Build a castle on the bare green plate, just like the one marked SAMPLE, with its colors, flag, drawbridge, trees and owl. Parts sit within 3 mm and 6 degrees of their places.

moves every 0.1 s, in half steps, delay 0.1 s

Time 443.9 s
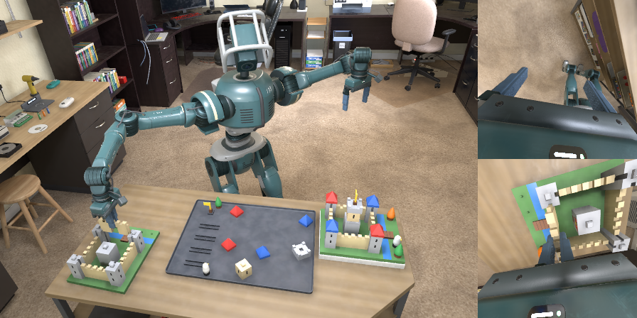C535 R374722476498600500473500404011e382661550 L614678592500600500416500447110e623656660

R500532500
R500548500
R500552500
R500552498
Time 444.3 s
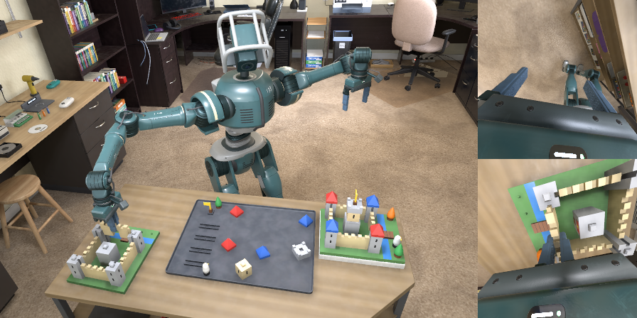C535 R374728476498600500473500404011e382662549 L614678592500600500416500447110e623656660

R500546498
R500536500
R500526500
R500516500
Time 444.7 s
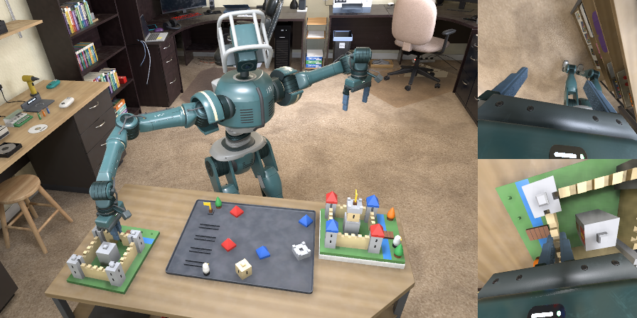C535 R373738476498600500473500404011e383663547 L614678592500600500416500447110e623656660

R500510500
R500506500
hold
hold
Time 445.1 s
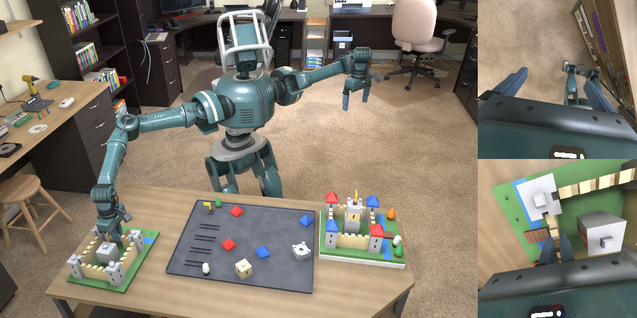C535 R373741476498600500474500404011e383664547 L614678592500600500416500447110e623656660

R500500500500500500510
hold
R500500500
hold
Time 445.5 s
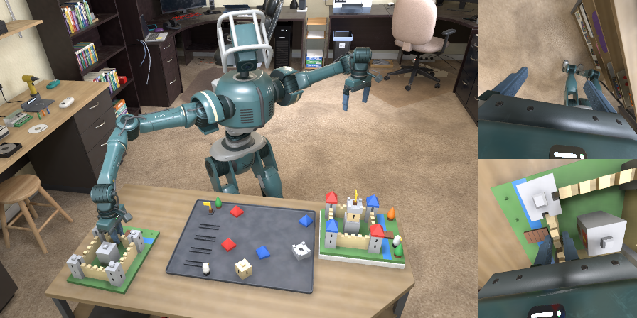C535 R374741476498600500474500404021e383664547 L614678592500600500416500447110e623656660

R500482500
R500452500
R509432498
R528434493500504500500
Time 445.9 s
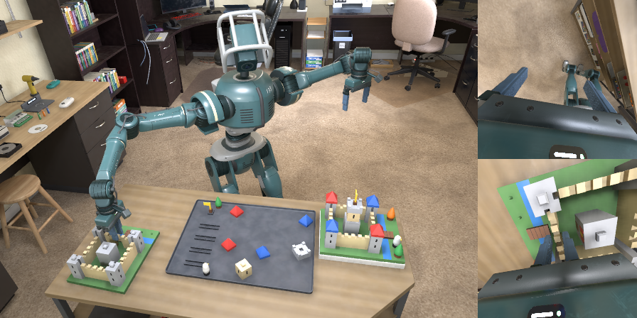C535 R374734476498600500473499404021e383663548 L614678592500600500416500447110e623656660

R554446484500510500533
R582462475500516500500
R602480468500520500500
R610496466500520500500
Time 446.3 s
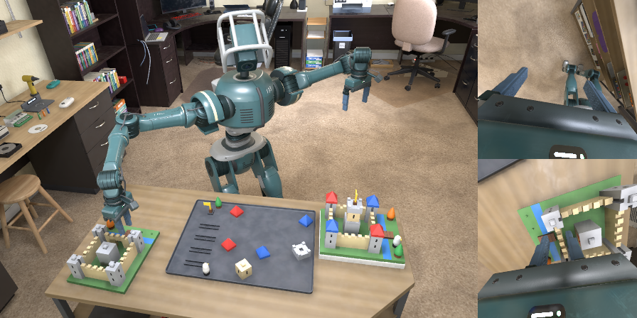C535 R387724472498600499465499406037e383662547 L614678592500600500416500447110e623656660

R610506466500520500500
R610512466500520498500
R610514466500522498500
R610514466500522500500
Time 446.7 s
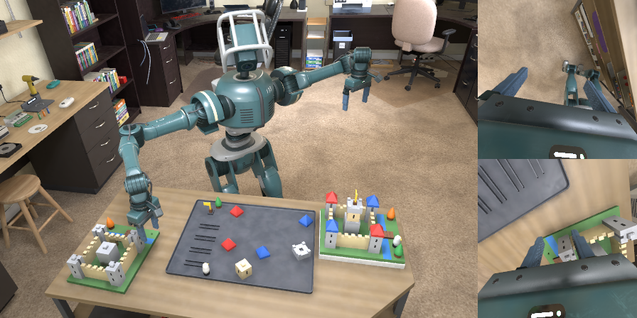C535 R410726465499600499452499413054e388669538 L614678592500600500416500447110e623656660

R610514466500520500500
R610514466500520500500e558534442
R610514468500520500500
R608512466498520500500
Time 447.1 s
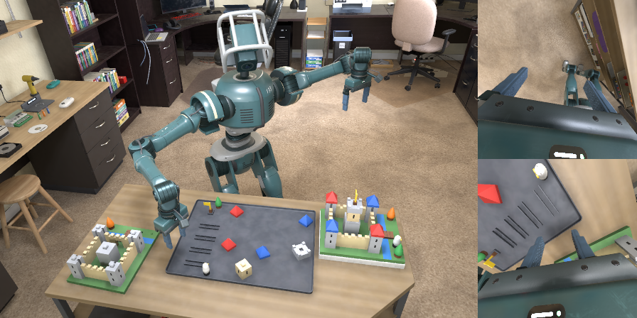C535 R433729458498600500439499421054e399678525 L614678592500600500416500447110e623656660

R610514466500520500500
R610514466500522500500
R610514468500522500500
R608514468498520500500
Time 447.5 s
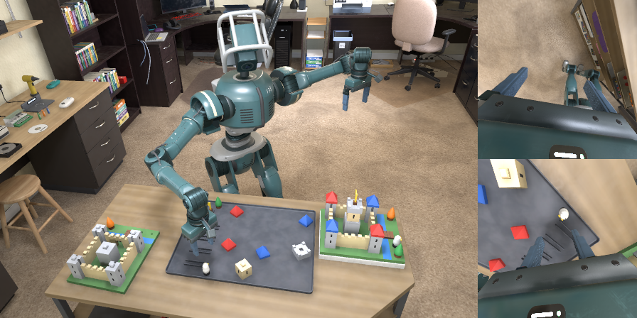C535 R457732450499600500427499432054e415684514 L614678592500600500416500447110e623656660

R608514466498520500500
R608514466498520500500
R595512471500518500500
R569512480500512500500
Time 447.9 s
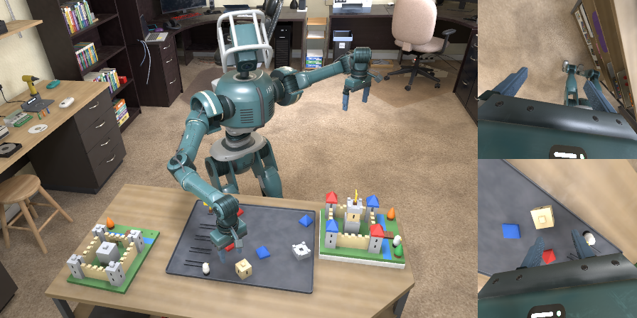C535 R479735443499600500418499443054e437686507 L614678592500600500416500447110e623656660

R541510487498508500500
R518506493
hold
hold
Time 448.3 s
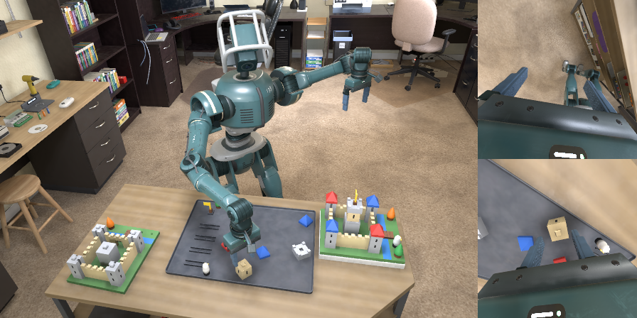C535 R487737441499600499415499447054e449685505 L614678592500600500415500447110e623656660

hold
R498520500
R496540497
R496552497
R498548498500498500494
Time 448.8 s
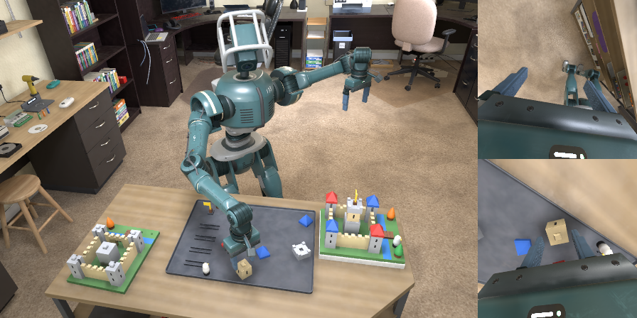C535 R486742441499600499415499447054e449687505 L614678592500600500416500447110e623656660

R500534500
R500518500500500500479
R500508500
hold
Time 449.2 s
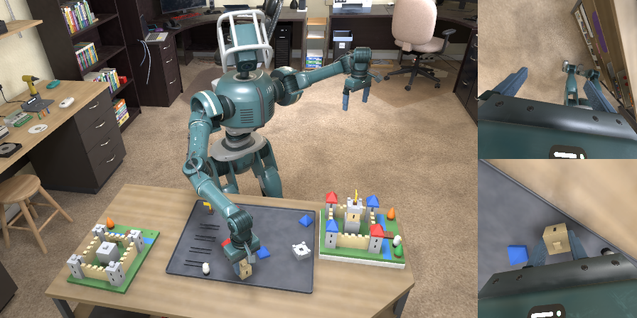C535 R486748441499600500415499447040e450689506 L614678592500600500416500447110e623656660

hold
R500498500
R496476501
R485452501500502500500
R454440508500510500500
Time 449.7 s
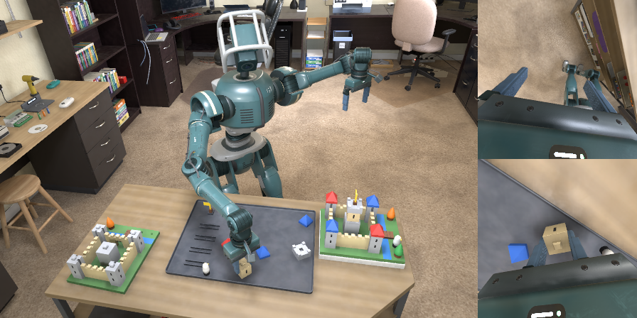C535 R486745441499600499415499447039e450689506 L614678592500600500416500447110e623656660

R420444513500516500500
R393446516502522500500
R381448518502524500500
R374462519502524500500
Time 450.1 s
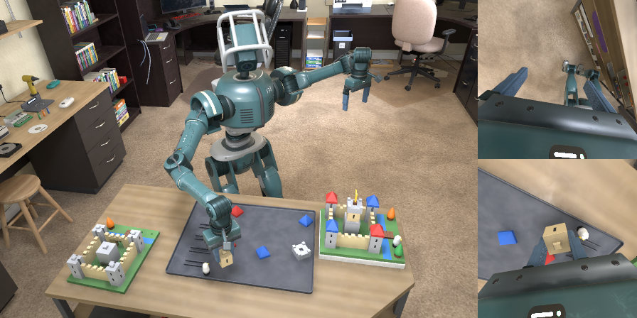C535 R468733443499600499409498458039e434685507 L614678592500600500415500447110e623656660

R370476520500526500500
R368482520500526500500
R368482520500526500500
R370484520502526500500
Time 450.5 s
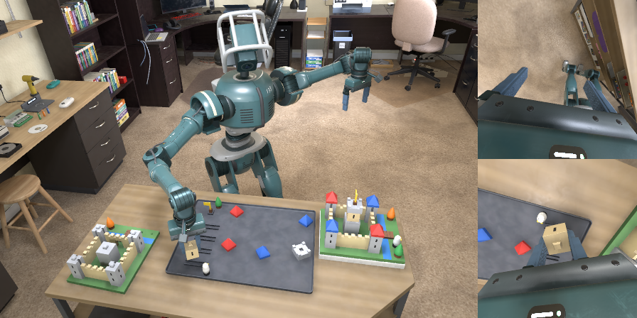C535 R441727448498600499403498476039e414682515 L614678592500600500416500447110e623656660

R370484520502528500500
R368484518500528500500
R368482518500526500500
R368484520500526500500
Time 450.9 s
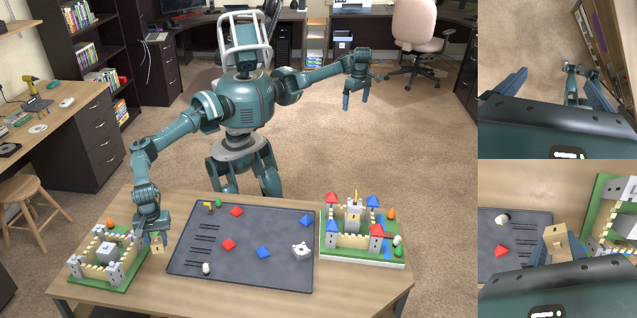C535 R413723452498600500400498495039e401678524 L614678592500600500416500447110e623656660

R368484520500526502500
R370484520500526502500
R372484519500526502500
R387490515500522500500
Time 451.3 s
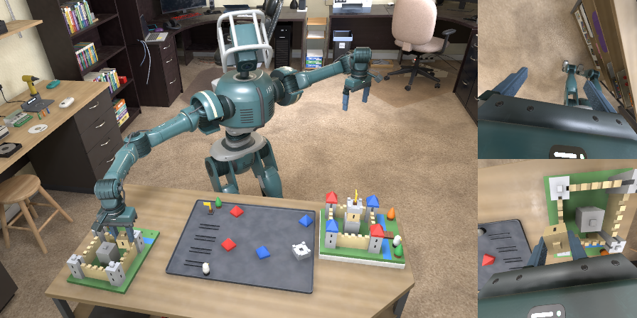C535 R385720456498600500401498514039e394674530 L614678592500600500416500447110e623656660

R408500513500518500500
R442518507500512502500
R473530503
R494524499500502502500
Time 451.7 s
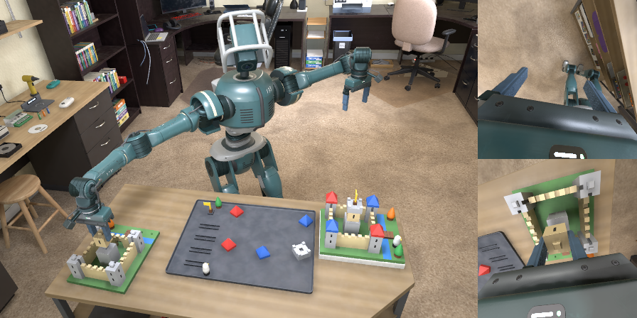C535 R369721459498600500403498526039e395673529 L614678592500600500416500447110e623656660

R498508500
R500500500
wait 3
R502502500
R502506500
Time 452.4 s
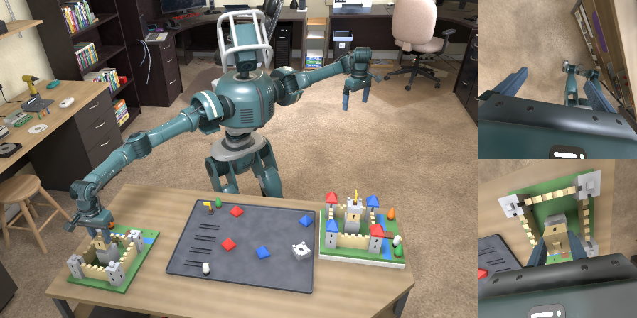C535 R368723459497600500404498527039e395674529 L614678592500600500416500447110e623656660

R502510502
R500510502500500498500
R500510500
R500512498
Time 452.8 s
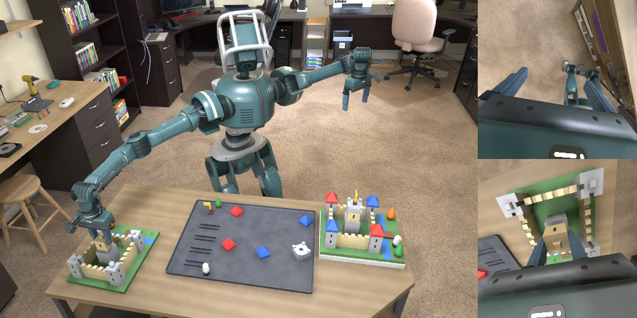C535 R368725459498600500404498526039e395674529 L614678592500600500416500447110e623656660

R500512500
R500512500
R500510500
R502510500
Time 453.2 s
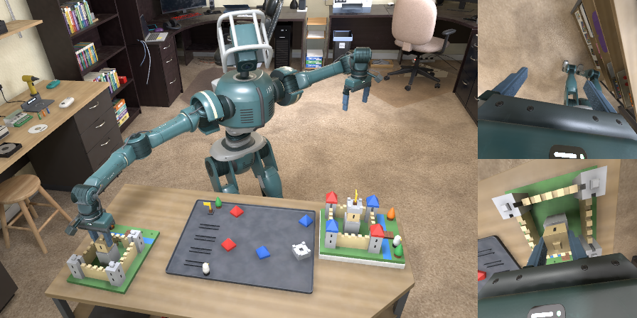C535 R368727459498600500404498526039e395675529 L614678592500600500415500447110e623656659

hold
R498502498500500500500
R500502498
hold
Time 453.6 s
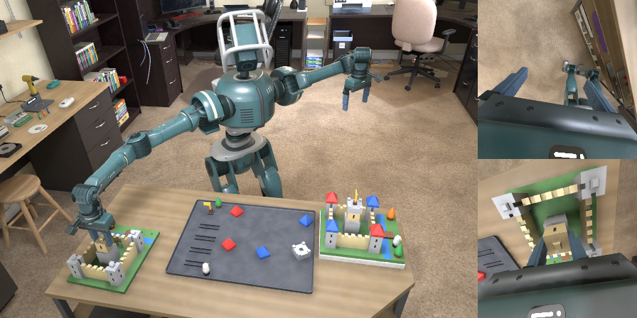C535 R368727459498600500404498526039e395675529 L614678592500600500415500447110e623656660

hold
R500502500
hold
R500502500500500500510
R502502500502500498500
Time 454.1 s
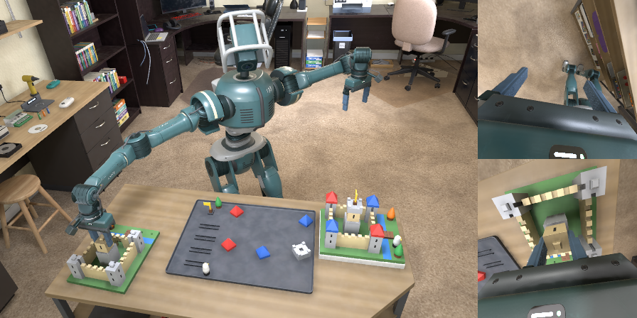C535 R368727459498600500404498526039e394675530 L614678592500600500416500447110e623656660

hold
R500500498500500500500
R500500500
R500480500
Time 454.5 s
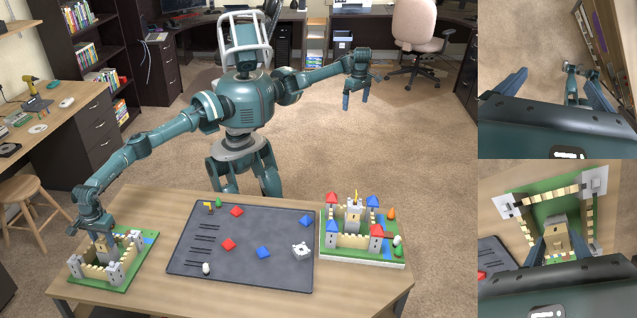C535 R368727459498600500404498526049e395675529 L614678592500600500416500447110e623656660

R500450500
R516438501502502500500
R538446501504506499513
R573468500507512497500
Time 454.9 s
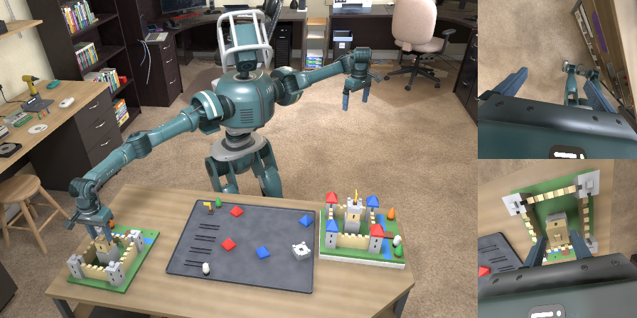C535 R370719459498600501404498527049e395673529 L614678592500600500416500447110e623656659

R610490500509518496500
R631508505513522496500
R638518504513524496500
R640522502511524494500
